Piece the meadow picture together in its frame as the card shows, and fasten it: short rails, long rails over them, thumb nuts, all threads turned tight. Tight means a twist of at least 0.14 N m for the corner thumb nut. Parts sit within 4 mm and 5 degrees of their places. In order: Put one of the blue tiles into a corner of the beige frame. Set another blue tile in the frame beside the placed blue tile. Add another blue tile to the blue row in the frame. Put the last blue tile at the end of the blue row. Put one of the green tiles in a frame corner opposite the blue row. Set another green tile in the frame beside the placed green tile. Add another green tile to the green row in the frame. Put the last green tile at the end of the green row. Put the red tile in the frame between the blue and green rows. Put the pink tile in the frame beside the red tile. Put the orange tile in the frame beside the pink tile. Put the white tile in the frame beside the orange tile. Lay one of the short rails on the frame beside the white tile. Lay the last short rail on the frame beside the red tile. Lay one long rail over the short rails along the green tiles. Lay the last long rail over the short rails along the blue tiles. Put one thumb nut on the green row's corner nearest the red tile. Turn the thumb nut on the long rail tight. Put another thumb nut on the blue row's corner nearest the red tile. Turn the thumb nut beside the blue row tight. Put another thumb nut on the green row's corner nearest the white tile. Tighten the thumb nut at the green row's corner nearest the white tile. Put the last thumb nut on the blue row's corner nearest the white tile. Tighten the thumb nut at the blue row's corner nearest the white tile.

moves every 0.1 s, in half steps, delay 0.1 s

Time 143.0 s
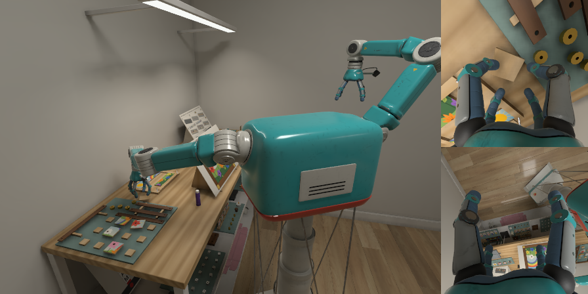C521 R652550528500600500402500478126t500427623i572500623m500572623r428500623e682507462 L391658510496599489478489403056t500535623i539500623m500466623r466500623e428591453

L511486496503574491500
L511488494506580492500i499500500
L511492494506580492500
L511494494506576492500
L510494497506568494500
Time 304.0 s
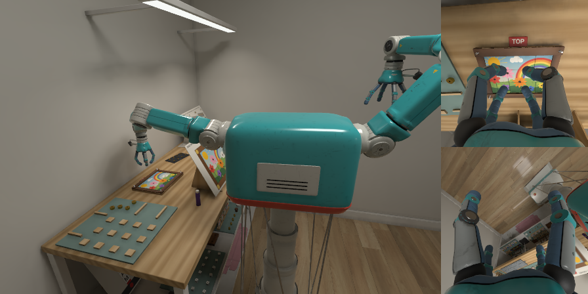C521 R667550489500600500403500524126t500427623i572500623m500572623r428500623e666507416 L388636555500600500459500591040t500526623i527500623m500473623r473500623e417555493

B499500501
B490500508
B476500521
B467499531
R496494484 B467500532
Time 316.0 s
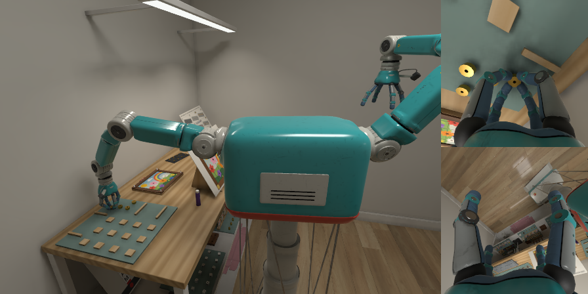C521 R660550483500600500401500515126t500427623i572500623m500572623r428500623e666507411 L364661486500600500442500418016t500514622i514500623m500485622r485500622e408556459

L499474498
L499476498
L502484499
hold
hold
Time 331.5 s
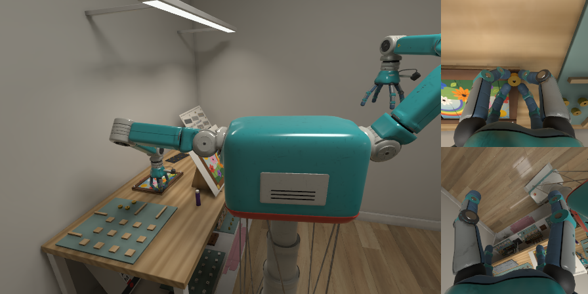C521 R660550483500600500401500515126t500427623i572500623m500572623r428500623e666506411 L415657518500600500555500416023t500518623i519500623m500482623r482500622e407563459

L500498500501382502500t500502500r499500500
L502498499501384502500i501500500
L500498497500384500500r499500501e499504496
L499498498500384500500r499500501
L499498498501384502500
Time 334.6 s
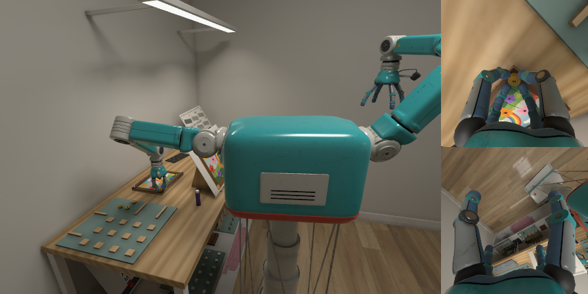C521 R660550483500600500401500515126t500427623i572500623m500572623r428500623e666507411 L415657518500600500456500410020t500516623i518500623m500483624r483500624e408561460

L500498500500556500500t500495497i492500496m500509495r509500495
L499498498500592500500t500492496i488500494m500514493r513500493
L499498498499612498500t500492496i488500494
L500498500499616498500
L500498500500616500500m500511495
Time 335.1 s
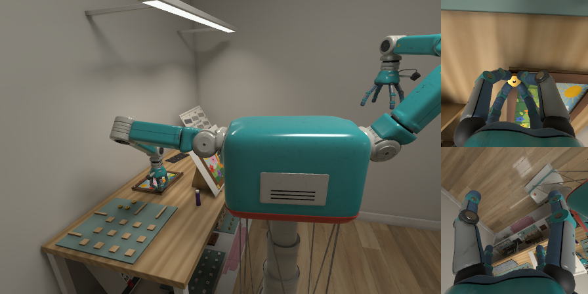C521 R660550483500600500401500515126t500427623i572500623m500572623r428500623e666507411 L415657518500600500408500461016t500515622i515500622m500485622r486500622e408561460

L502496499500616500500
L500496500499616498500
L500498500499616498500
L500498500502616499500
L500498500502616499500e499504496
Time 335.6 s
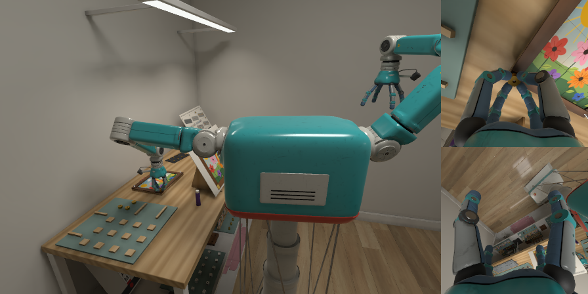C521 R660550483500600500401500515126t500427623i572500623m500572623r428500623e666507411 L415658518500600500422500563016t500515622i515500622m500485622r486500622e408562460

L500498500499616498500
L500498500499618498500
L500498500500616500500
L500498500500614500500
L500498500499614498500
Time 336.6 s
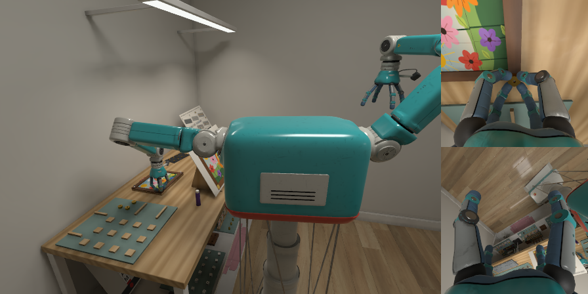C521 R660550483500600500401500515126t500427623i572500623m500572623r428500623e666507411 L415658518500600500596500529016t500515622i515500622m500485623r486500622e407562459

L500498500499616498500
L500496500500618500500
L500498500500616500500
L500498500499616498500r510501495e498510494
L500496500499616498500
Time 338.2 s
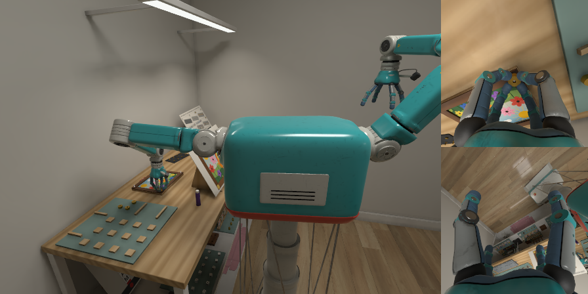C521 R660550483500600500401500515126t500427623i572500623m500572623r428500623e666507411 L415658518500600501497501400016t500515622i515500622m500485623r485500622e407563458

L500496500500408500500t500502500i502500500m500498500r498500500
L500498500500388500500t500503500i503500500m500497500r498500500
L500498500500382500500
L500498500501382502500
L500498500501382502500m500498500r498500500
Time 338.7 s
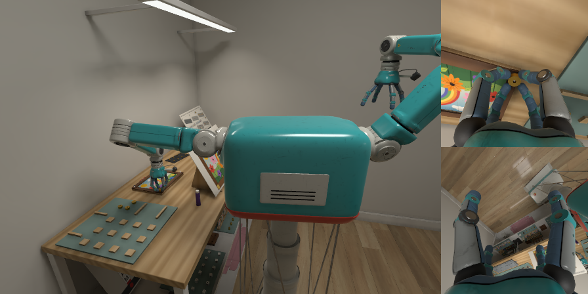C521 R660550483500600500401500515126t500427623i572500623m500572623r428500623e666507411 L415658518500600500576500435023t500518622i518500622m500482623r483500623e407563459

L500496500501384502500t500501500i501500500
L499496498500384500500r498500500
L500498497500384500500i501500500
L500498497501382502500t500501500m500499500r499500500
L500498500501382502500
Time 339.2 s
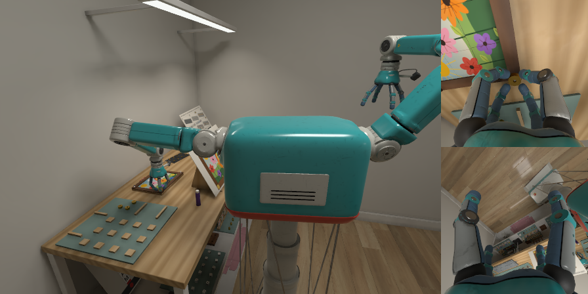C521 R660550483500600500401500515126t500427623i572500623m500572623r428500623e666507411 L415657518500600500593500537025t500519622i519500623m500480623r481500623e407562459

L500498500500384500500r499500500
L500498500500384500500
L500498500501384502500e499502496
L500496500501384502500
L502498499500384500500
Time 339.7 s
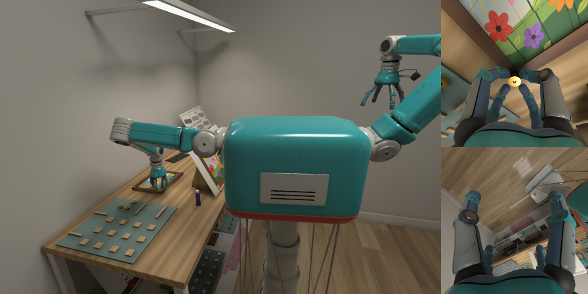C521 R660550483500600500401500515126t500427623i572500623m500572623r428500623e666507411 L415657519500600500511500599027t500520622i520500623m500480623r480500623e407562459

L500498500501384502500
L499498498501384502500
L499496498500384500500
L500498497500382500500
L500498500500382503500
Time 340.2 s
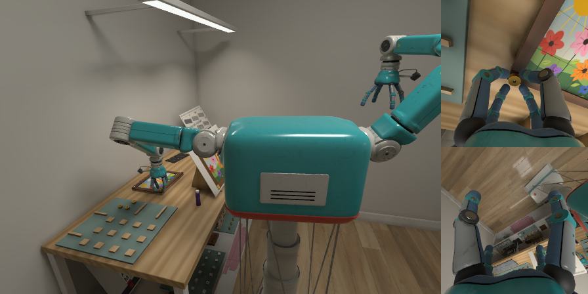C521 R660550483500600500401500515126t500427623i572500623m500572623r428500623e666507411 L415657518500600500417500556027t500520622i520500623m500480623r480500623e408562459

L500498500500384503500
L500498500500384500500
L500498500502382499500
L500498500501384502500
L500498497501386502500
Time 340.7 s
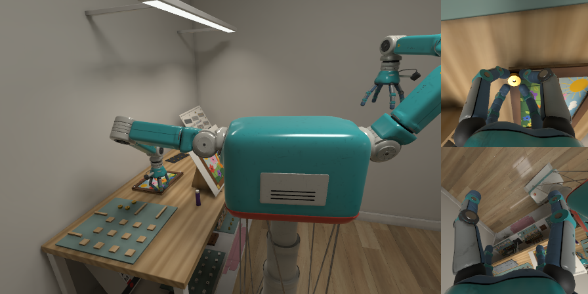C521 R660550483500600500401500515126t500427623i572500623m500572623r428500623e666507411 L415657519500600500412500452027t500520622i520500623m500480623r480500623e408561460

L500498497500408500500
L500498500500432500500
L500498500500464500500
L500498500500488500500
hold
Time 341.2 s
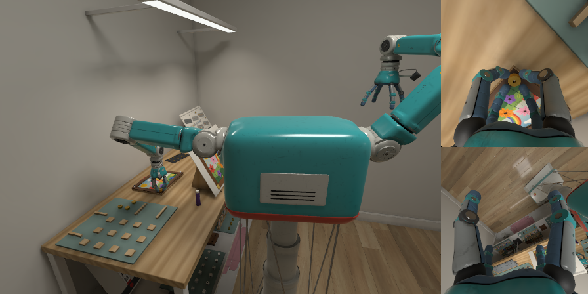C521 R660550483500600500401500515126t500427623i572500623m500572623r428500623e666507411 L415657518500600500457500410027t500520622i520500623m500480623r480500623e408561460

hold
Lt500497500i497500500m500504500r503500500
L500496500500504500500m500505500r504500500
L500496500500508500500t500497500i496500500r504500500
L499498498500518500500t500498501i498500500m500502500r502500500
L499498498500556500500t500497499i495500498m500505498r505500498
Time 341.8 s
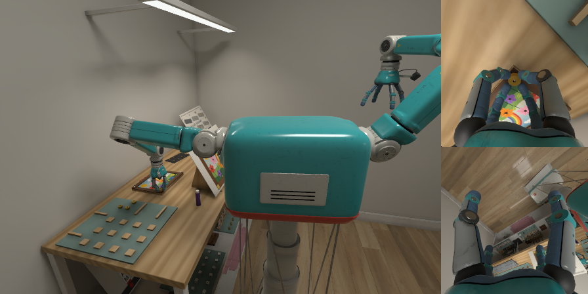C521 R660550483500600500401500515126t500427623i572500623m500572623r428500623e666507411 L415657519500600500455500411020t500517622i517500623m500483623r483500623e408561460

L500498500500594500500t500494497i491500495m500510495r509500495e498508494
L502498499499612498500i491500496r509500496
L500498497499614498500t500496498i493500497m500507497r506500498
L499498498499616498500
L500498500500616500500
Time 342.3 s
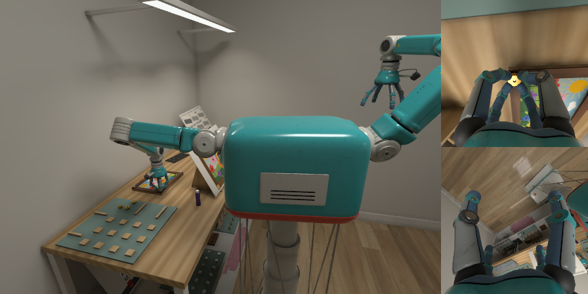C521 R660550483500600500401500515126t500427623i572500623m500572623r428500623e666507411 L415657518500600500404500471016t500515622i515500622m500485622r485500622e408562459

L500498500500616500500t500496498i493500497r507500497
L499498498499616498500r506500497
L500498500499618498500
L500498500499616498500
L500498500502616499500
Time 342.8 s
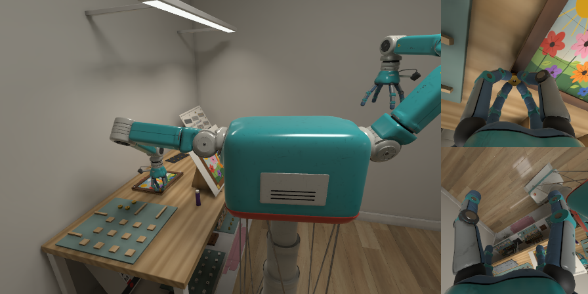C521 R660550483500600500401500515126t500427623i572500623m500572623r428500623e666507411 L415657518500600500429500571016t500515622i515500622m500485622r486500622e408562459

L500498500502616499500
L500498500500616500500
L500498500499616498500
L500498500499616498500
L500498500499616498500
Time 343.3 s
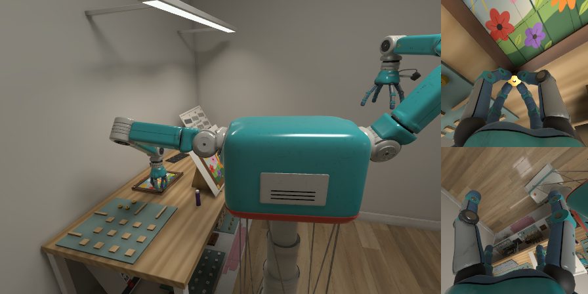C521 R660550483500600500401500515126t500427623i572500623m500572623r428500623e666507411 L415657518500600500529500596016t500515622i515500622m500485622r486500622e408562459

L500498500500616500500
L500498500502616499500
L500498500499616498500
L500498500499616498500
L500498500499616498500e498510494
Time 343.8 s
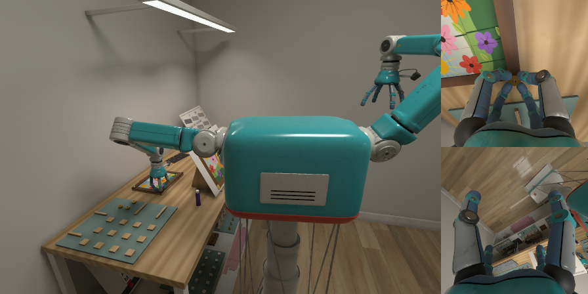C521 R660550483500600500401500515126t500427623i572500623m500572623r428500623e666507411 L415657518500600500598500519016t500515622i515500622m500485622r485500622e407562459

L500498500500616500500i492501496m501508496r507501497
L500498500500616500500r506501497
L500498500499618498500t500497499i493501497m501507497r506501497
L500498500499618498500i494501497r506501497
L502498499499612498500t500496498i493501497r507501497
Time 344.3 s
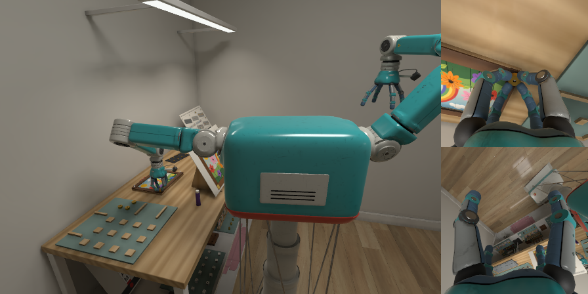C521 R660550483500600500401500515126t500427623i572500623m500572623r428500623e666507411 L415657518500600500563500423016t500515622i515500622m500486622r485500622e407563458

L502498499500592500500t500496498i494501497r506501497
L502498499500568500500i494501497r506501497
L499498498500538500500i494501497r506501497
Li494501497r506501497
Li493501497r506501498
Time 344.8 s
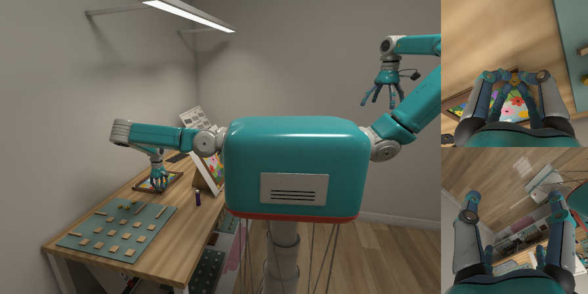C521 R660550483500600500401500515126t500427623i572500623m500572623r428500623e666507411 L415657519500600500495500400016t500515622i515500622m500485622r485500622e407563458

Li493501497r505501498
Lt500497499i495501498m500505498r504501499
L502498499500498500500t500499499i498500499m500502499r501500499
L502498499500486500500t500501500i501500500m500499500r499500500
L499498498500446500500t500502500i502500500m500498500r498500500
L499498498500408500500t500502500i502500500m500498500
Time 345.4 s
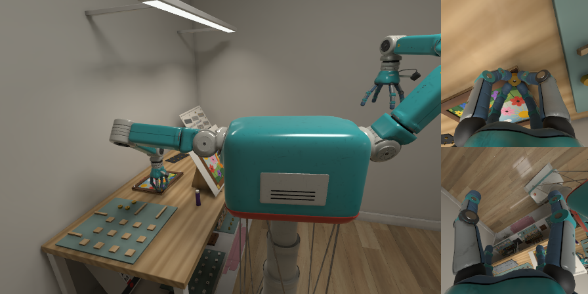C521 R660550483500600500401500515126t500427623i572500623m500572623r428500623e666507411 L415658519500600500499500400018t500516622i516500622m500485623r484500622e407563458

L500496500500388500500
L500496500501384502500i501500500
L500496500501382502500
L500496500501384502500t500501500i501500500m500498500r498500500
L500496500500384500500t500502501i502500501r497500501
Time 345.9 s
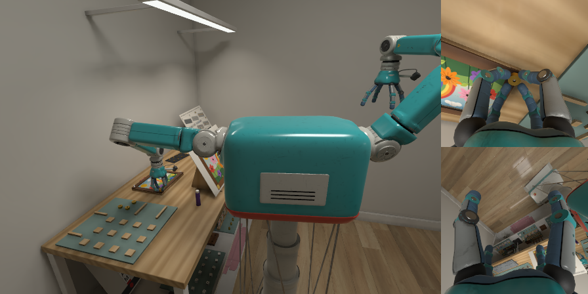C521 R660550483500600500401500515126t500427623i572500623m500572623r428500623e666507411 L415657518500600500583500444022t500518622i518500622m500483623r483500622e407563459

L502498499500382500500m500497501
L500498497501384502500
L500498500501384502500
L500496500501382502500i501500500m500499500r499500500
L500496500501382502500
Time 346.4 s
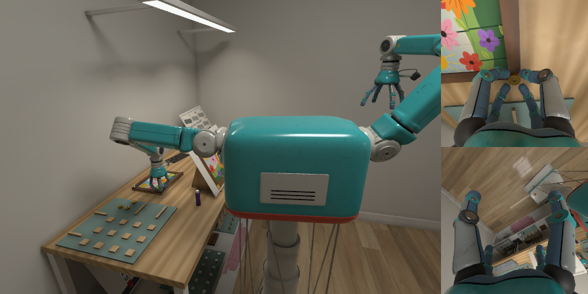C521 R660550483500600500401500515126t500427623i572500623m500572623r428500623e666507411 L415657518500600500589500546026t500520623i520500623m500480623r480500623e408562459

L499496498500382500500e499504496
L500496500500384500500
L499498498501384502500
L500498500501384502500
L502498499501384502500
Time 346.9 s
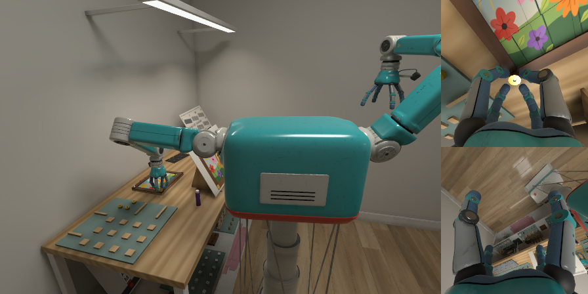C521 R660550483500600500401500515126t500427623i572500623m500572623r428500623e665507411 L415657518500600500500500600027t500520623i520500623m500479623r480500623e408562459

L500498500501384502500
L500498500500382500500
L500498500500382500500
L499498498500382500500
L499496498501388502500
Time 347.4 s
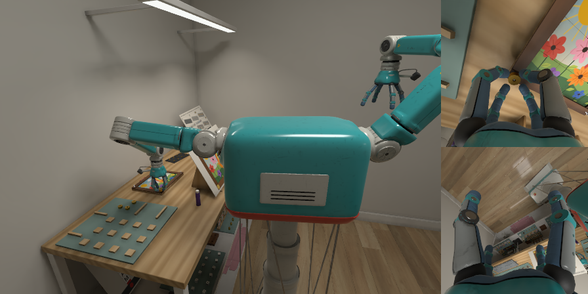C521 R660550483500600500401500515126t500427623i572500623m500572623r428500623e665507411 L415657519500600500411500546027t500520623i520500623m500479623r480500623e408561459

L500498497500408503500
L502498499500434500500
L500498500500462500500
hold
hold
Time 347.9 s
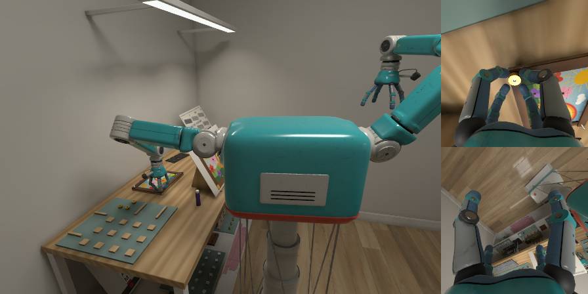C521 R660550483500600500401500515126t500427623i572500623m500572623r428500623e665507411 L415657518500600500403500475027t500520623i520500623m500479623r480500623e408561460

hold
Lt500495500i492500500m500505500r505500500
L500498500500502500500i490500500
L500498500500506500500t500495500i495500500m500505500
L500498500500510500500t500495500i497500500m500506500r505500500
L500498500500516500500t500499500i500500499m500506500r505500500
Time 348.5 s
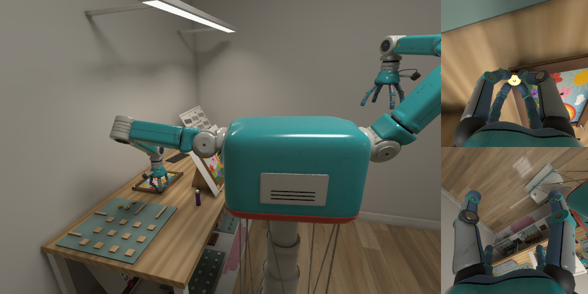C521 R660550483500600500401500515126t500427623i572500623m500572623r428500623e665507411 L415657518500600500403500477019t500516623i515500624m500483623r483500623e408561460

L500498500500528500500t500499499i496500498m500503498r502500499
L500500500499564498500t500491495i484500492m500514492r513500493
L499502498499600498500t500483490i474500484m500523484r522500485
L499502498500614497500t500487493i481500489m500517490r516500490
L499504498502618499500t500495497i486500493m500511494r511500494
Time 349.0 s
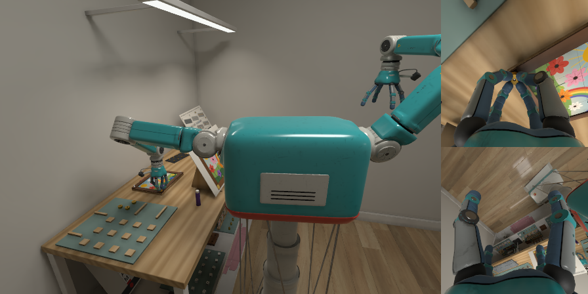C521 R660550483500600500401500515126t500427623i572500623m500572623r428500623e665507411 L415657519500600500403500524008t500510621i512500622m500488622r488500621e408561460

L499504498500620500500t500494497i485500492m500513493r512500493
L499504498499618498500t500493496i484500491m500514492r513500492
L499506498499618498500t500492495i483500490m500515491r514500491
L499506498499618498500t500491495i482500489m500516490r516500491
L499506498499618498500i480500488m500518489r517500489e497518493
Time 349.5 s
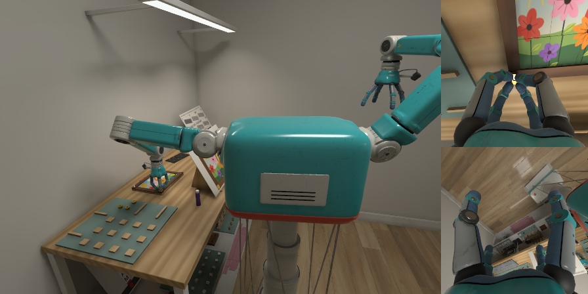C521 R661550483500600500401500515126t500427623i572500623m500572623r428500623e665507411 L415657518500600500477500597008t500510621i512500622m500488622r488500621e408561460

L499508498499618498500t500490494i479500487m500519488r518500489
L499508498499618498500t500489493i478500486m500520487r519500488
L500508500499618498500t500488493i477500485m500521486r520500487
L500508500499620498500t500487492i476500484m500522485r521500486
L499508498499618498500i475500483m500523484r522500484
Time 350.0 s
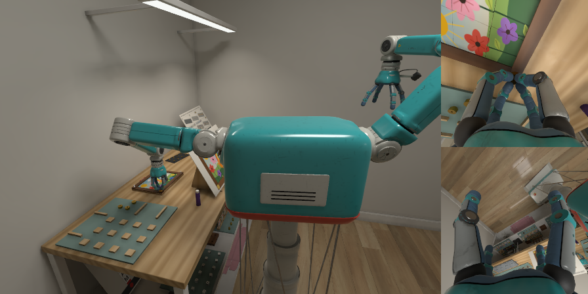C521 R661550483500600501401500515126t500427623i572500623m500572623r428500623e665507411 L415657518499600500576500565008t500510621i512500622m500488622r488500621e407562459

L499508498499620498500t500486491i474500482m500524483r523500484
L500508500497620497500t500485490i473500481m500525482r524500483
L500508500497620497500t500484490i472500480m500526481r525500482
L499508498499616498500t500484489i471500479r526500481
L499508498499602498500
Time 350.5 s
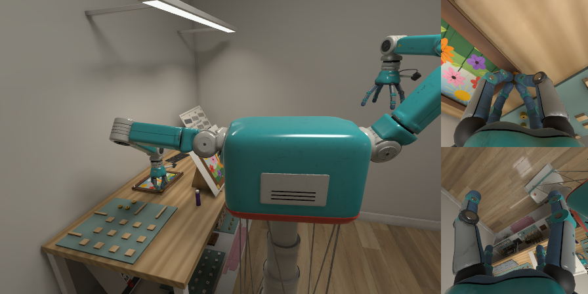C521 R661550483500600501401500515126t500427623i572500623m500572623r428500623e665507411 L415657518500600500592500461008t500510621i512500622m500488622r488500622e407562459

L500508500497586500500
L499508498499570498500
L499508498499558498500
L500508497498544501500
L500508497498532501500
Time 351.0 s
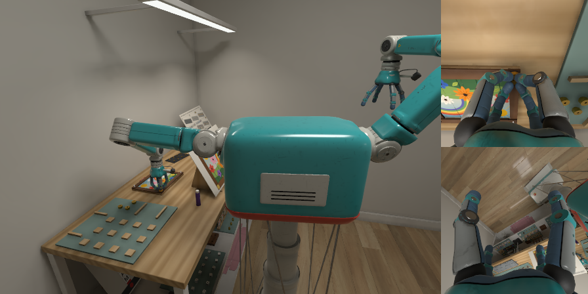C521 R661550483500600501401500515126t500427623i572500623m500572623r428500623e665507411 L415657519500600501540500408008t500510621i512500622m500488622r488500622e407562459

L499508498499516498500
hold
hold
L500508497498514501500
L500508497498526501500
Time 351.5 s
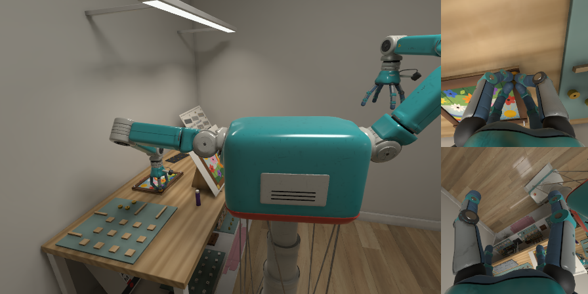C521 R661550483500600501401500515126t500427623i572500623m500572623r428500623e665507411 L415657519500600501526501404008t500510621i512500622m500488622r488500622e407562459

L499508498499530498500
L499508498499528498500
L500508497500518500500
hold
hold
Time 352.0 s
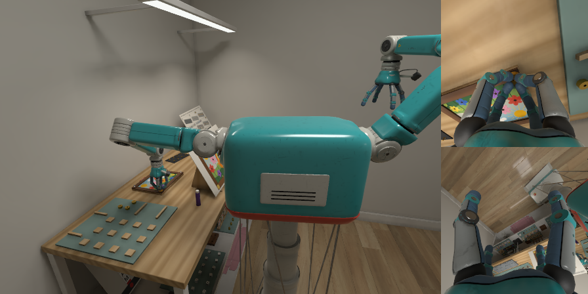C521 R661550483500600501401500515126t500427623i572500623m500572623r428500623e665507411 L415657519500600501505501400008t500510621i512500622m500488622r488500622e407562459

L500504497i472500480
L500498497t500490493i479500486m500519487r518500487
Lt500502499i496500496m500503497r503500497
L502498499498502501500t500511502i508500501m500491501r491500501
Lt500513503i510500501m500489502r489500502
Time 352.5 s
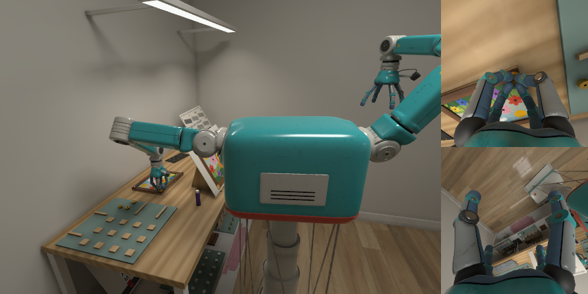C521 R660550484500600500401500515126t500427623i572500623m500572623r428500623e665507411 L415657518500600501504501400009t500510620i512500622m500488621r488500621e408561459

Li512500502m500488502r488500502
Lt500505501i506500501m500494501r494500501
L499492498t500503500i504500500m500496500r496500500
L499484498t500501500i502500500
L500476500500498500500t500501500
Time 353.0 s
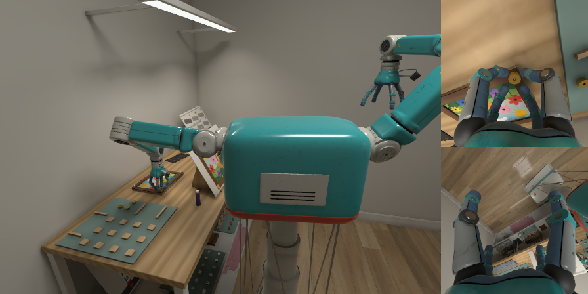C521 R660550483500600500401500515126t500427623i572500623m500572623r428500623e665507411 L415656518500600500503500400033t500523623i523500623m500477623r477500623e408561459

L500472500500496500500
L499464498500484500500
L497460497500470500500
L494456492499458498500
L487454487500448500500
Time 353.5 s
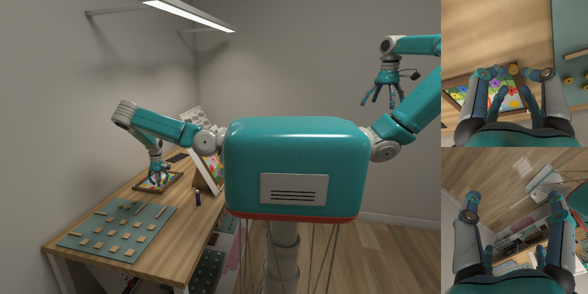C521 R660550483500600500401500515126t500427623i572500623m500572623r428500623e665507411 L414647518500600500519500402034t500524623i524500623m500476623r476500623e412548463

L477452485501438502500
L471458480500434500500
L464466472500428500500
L460474470500422500500
L459482469500418500500e515478503
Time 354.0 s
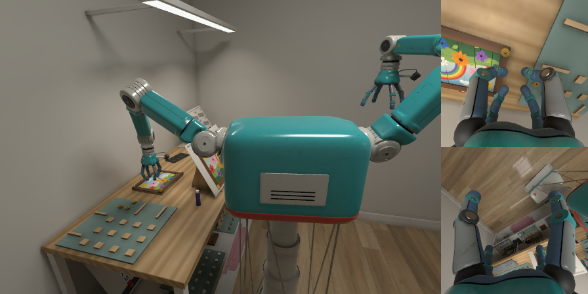C521 R660550483500600500401500515126t500427623i572500623m500572623r428500623e665507411 L407637512500600500572500431034t500524623i524500623m500476623r476500623e422530467

L458488467500416500500e512484506
L455494467500414500500e508490504
L455496467500412500500
L455498467500412503500
L457498466500410503500
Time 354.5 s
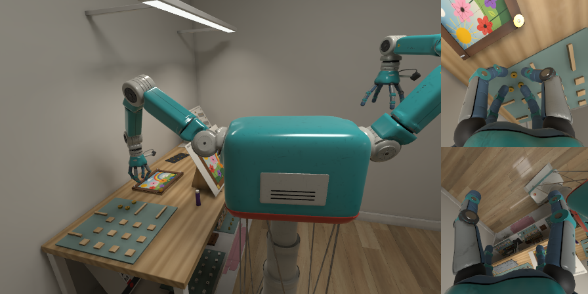C521 R660550483500600500401500515126t500427623i572500623m500572623r428500623e666507411 L395635504500600500600500505034t500524623i524500623m500476623r476500623e425526468

L458498467500412500500
L455500467500412500500
L457504466500416500500
L458506467500418500500e494514508
L459512469498424501500
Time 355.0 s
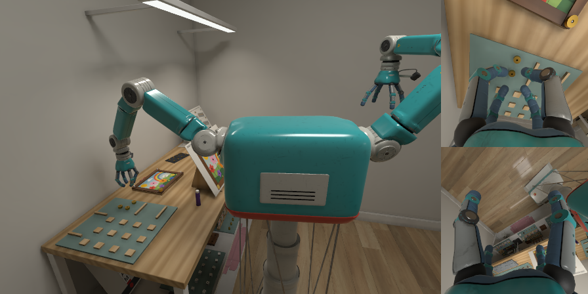C521 R660550483500600500401500515126t500427623i572500623m500572623r428500623e666507411 L383636495500600500565499576034t500524623i524500623m500476623r476500623e423528468

L460518470498428501500
L466526474501434502500
L471534477501440502500
L480536485500448500500
L487536490500456500500
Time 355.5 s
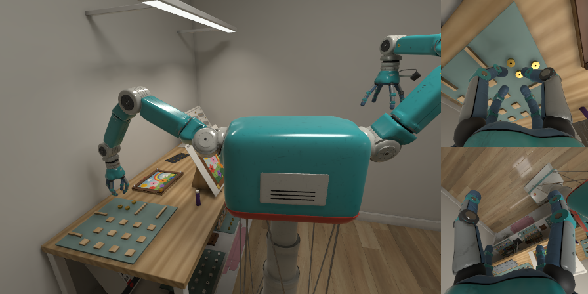C521 R660550483500600500401500515126t500427623i572500623m500572623r428500623e666507411 L374643488500600500507500600034t500524623i524500623m500476623r476500623e419535468

L493532495498470501500
L497526497498484501500
L499520498
L500514500
L500508500
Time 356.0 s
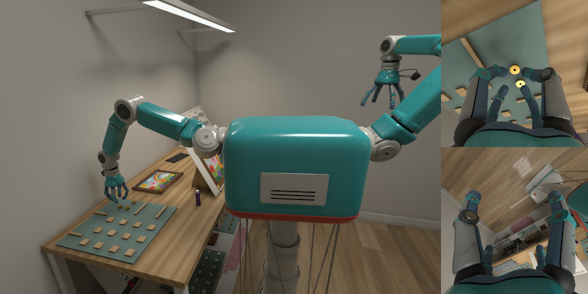C521 R660550483500600500401500515126t500427623i572500623m500572623r428500623e666507411 L373651487500600500488500599034t500524623i524500623m500476623r476500623e415542466

L500502500
hold
hold
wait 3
L502510499
L502522499
